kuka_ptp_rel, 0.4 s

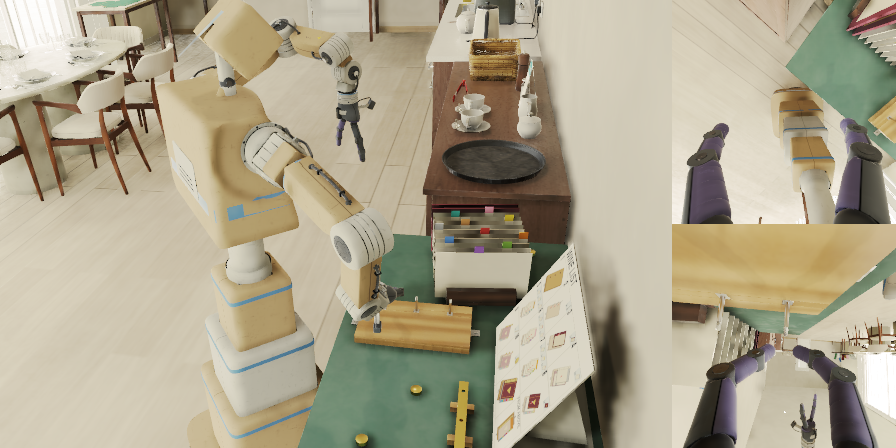R joints 43 81 -123 112 32 16 -49, 256 -301 90, 55 68 -49, -79 61 -4, 20, tips 0 -18 146, 0 18 146. L joints 116 8 -103 88 -82 25 -100, 394 111 304, 0 0 -100, 0 -100 0, 126, tips 0 75 146, 0 -74 147. Torso joints 584. Base. Camera -400 -1429 1007, 38 79 -48, 89 -46 -6

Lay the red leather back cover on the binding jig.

R: PTP_REL {A1 1.41, A2 4.07, A3 0.81, A4 3.49, A5 -3.14, A6 0.51, A7 -0.86}
R: GRIP(19.7)
L: PTP_REL {A1 -0.02, A2 -0.08, A3 -0.08, A4 -0.21, A5 0.01, A6 0.05, A7 -0.15}
